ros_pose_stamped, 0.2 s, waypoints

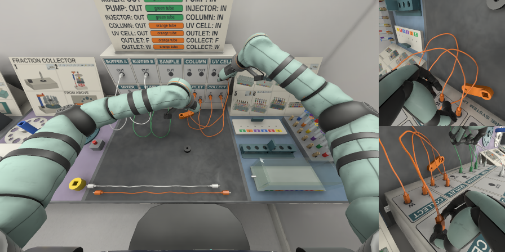R 659 -171 1071, 71 -29 -65, 0 91 -41, 4, tips 14 27 91, 15 49 91, 6 38 52. L 552 6 987, 70 30 -64, 1 90 43, 13, tips 14 -21 90, 14 -58 92, 5 -36 62. Base. Head 0 46. Camera 125 0 1390, 62 0 -78, 0 -100 0
right_pose: {position: {x: 0.6590, y: -0.1711, z: 1.0710}, orientation: {x: -0.078, y: 0.904, z: -0.193, w: 0.373}}
right_gripper: {position: 0.0036}
right_thumb: {thumb_x: 0.0142, thumb_y: 0.0269, thumb_z: 0.0908}
right_index: {index_x: 0.0153, index_y: 0.0485, index_z: 0.0914}
right_middle: {middle_x: 0.0057, middle_y: 0.0378, middle_z: 0.0522}
left_pose: {position: {x: 0.5522, y: 0.0063, z: 0.9874}, orientation: {x: 0.088, y: 0.902, z: 0.204, w: 0.369}}
left_gripper: {position: 0.0133}
left_thumb: {thumb_x: 0.0138, thumb_y: -0.0213, thumb_z: 0.0903}
left_index: {index_x: 0.0141, index_y: -0.0580, index_z: 0.0918}
left_middle: {middle_x: 0.0050, middle_y: -0.0365, middle_z: 0.0623}
base: {forward: 0.0000, left: 0.0000, turn_left: 0.000}
head: {pan: 0.001, tilt: 0.802}

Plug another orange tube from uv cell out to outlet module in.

right_pose: {position: {x: 0.6611, y: -0.1716, z: 1.0708}, orientation: {x: -0.077, y: 0.904, z: -0.193, w: 0.374}}
right_gripper: {position: 0.0000}
right_thumb: {thumb_x: 0.0153, thumb_y: 0.0339, thumb_z: 0.0878}
right_index: {index_x: 0.0163, index_y: 0.0416, index_z: 0.0874}
right_middle: {middle_x: 0.0056, middle_y: 0.0378, middle_z: 0.0525}
left_pose: {position: {x: 0.5504, y: 0.0060, z: 0.9881}, orientation: {x: 0.082, y: 0.902, z: 0.205, w: 0.372}}
left_gripper: {position: 0.0137}
left_thumb: {thumb_x: 0.0138, thumb_y: -0.0211, thumb_z: 0.0910}
left_index: {index_x: 0.0141, index_y: -0.0578, index_z: 0.0918}
left_middle: {middle_x: 0.0048, middle_y: -0.0367, middle_z: 0.0620}
base: {forward: 0.0002, left: 0.0000, turn_left: 0.000}
